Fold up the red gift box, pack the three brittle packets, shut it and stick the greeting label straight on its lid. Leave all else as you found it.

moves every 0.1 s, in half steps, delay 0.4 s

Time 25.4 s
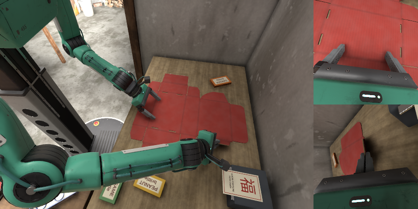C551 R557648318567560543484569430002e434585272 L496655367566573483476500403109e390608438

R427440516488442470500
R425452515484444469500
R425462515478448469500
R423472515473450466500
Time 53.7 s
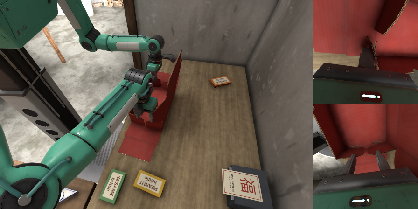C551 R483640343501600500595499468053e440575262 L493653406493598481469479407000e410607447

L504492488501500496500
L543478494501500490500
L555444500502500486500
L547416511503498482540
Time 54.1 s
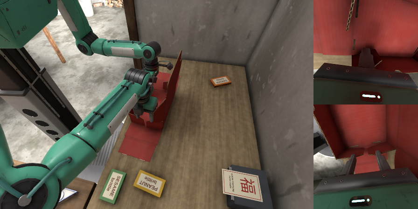C551 R483640343501600500595499468053e440575262 L485652394493598481469479407000e404608442

L545416539505498480540
L547440567505500480540
L548474590504500486527e513494546
L546504600503500494500
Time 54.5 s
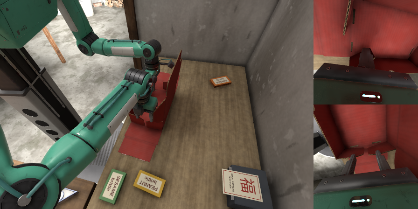C551 R483640343501600500595500468053e440575262 L493644393501598482468483407000e410607442

L542528601505500507500
L536542600506500515500
L533552596505500519500
L528558587505500519500
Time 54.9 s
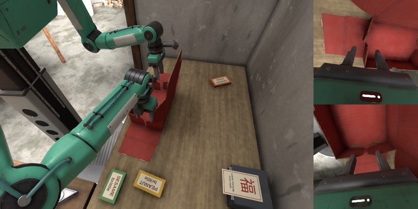C551 R483640343501600500595499468053e440574262 L503634408513598485467490406050e414606451

L518564555504500513500
L508566525
L501550506
L498528500
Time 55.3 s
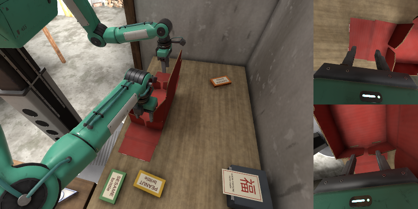C551 R483640343501600500595499468053e440574262 L510644429502599488467490406050e422603460

L498518500
L500516500
L500510498
hold
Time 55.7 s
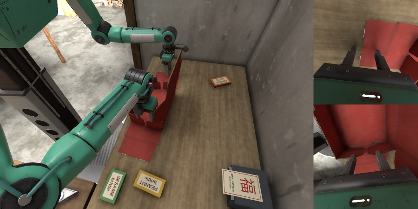C551 R483640343501600500595499468053e440574262 L512655435498599490468490406050e423603461

hold
L501506482
L499504465
L498504459
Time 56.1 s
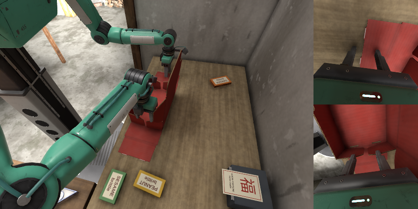C551 R483640343501600500595499468053e440574262 L512657435498600491468491406050e423603460

L494504469
L495504479
L494500483
L494492483
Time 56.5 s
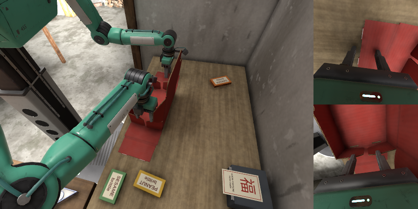C551 R483640343501600500595499468053e440574262 L512657431498600492468491406051e423603458

L495480481494502501500
L493466477
L492458473490502503500
L489454464481502505500
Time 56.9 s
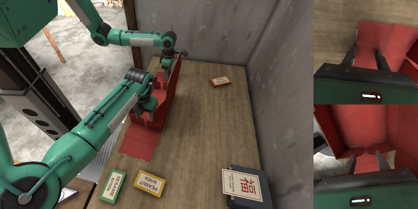C551 R483640343501600500595499468053e440574262 L512657430499600492468492406052e423603458

L486452458472502510500
L483456449466502511500
L481464447466502511500
L482478445475502508500
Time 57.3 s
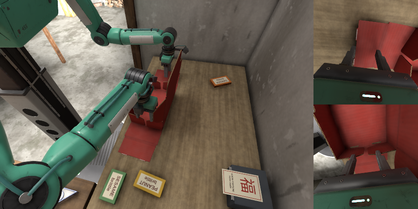C551 R483640343501600500595499468053e440574262 L511650428498599489468489406053e423603458

L484498455
L495532491504500499500
L504560525517500494460e489504506
L503560523512500498460
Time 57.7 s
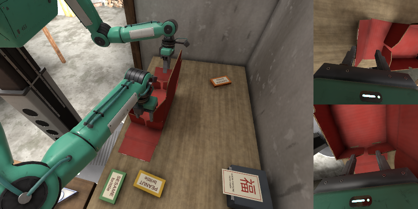C551 R483640343501600500595499468053e440574262 L509640421491595470469469410051e424604454

L492544497500502502460
L485536476493502505470
hold
hold
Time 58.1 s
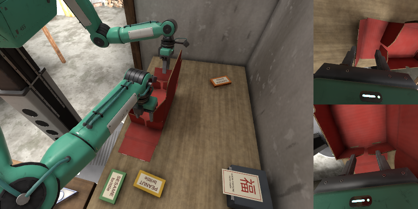C551 R483640343501600501595499468053e440574262 L510642424495598479468478408040e424603456

L485542478
L487532478497500504500
L487516478500500502500
L486496474502500500500
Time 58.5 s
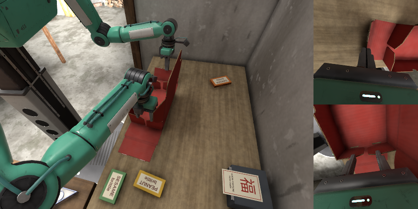C551 R483640344501600501595499468053e440575262 L510641424495598479468479408001e424603456

L484474469502500500500
L485458465502500498500
L485450463504500499500
L488464468504500499500
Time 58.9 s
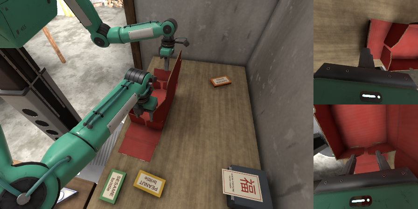C551 R483640343501600501595500468053e440575262 L509640422495598479468478408000e423604454

L492476473504500499500
L494490485
hold
hold
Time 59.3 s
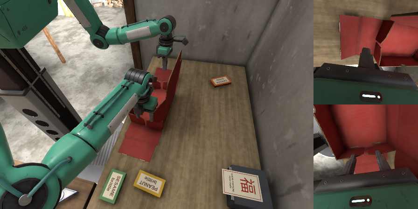C551 R483640343501600501595499468053e440575262 L506632415495598482468481407000e424604451

hold
hold
L500500498
L501500496
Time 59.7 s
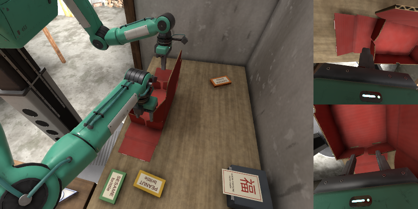C551 R483640343501600501595499468053e440575262 L505630412496598483468483407000e424604450

hold
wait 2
L515502537498498502540
L530510573492496503540
L534536584479498507540
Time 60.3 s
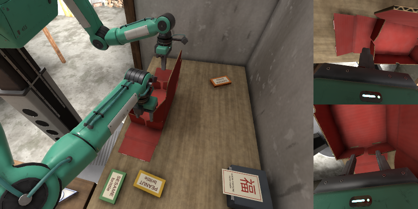C551 R483640343501600501595499468053e440575262 L505630412496598483468483407000e424604450

L526564570466500511523
L514578544470498510500
L504574517483498506500
L494546485494500501500
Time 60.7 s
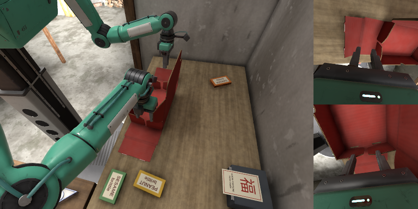C551 R483640343501600501595499468053e440575262 L510633423493597476469475408046e426603455

L489514466
L489488462
L490474468
L490470468
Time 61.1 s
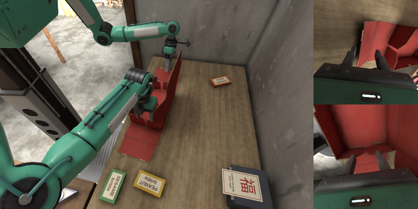C551 R483640343501600501595499468053e440575262 L511648428488591461472459413050e425603457

L490476468e495504477
L492496483508500497500
L496516499517500494500
L499524508521500493500
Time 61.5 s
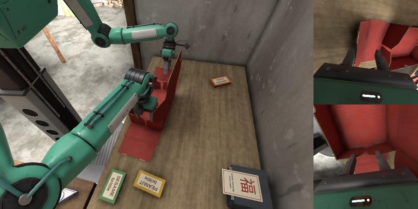C551 R483640343501600501595499468053e440575262 L509643421489592461471460413050e424604454

L501522510521500493460
L501514506513500496460
L500506502504500499460
L500500500500500500473
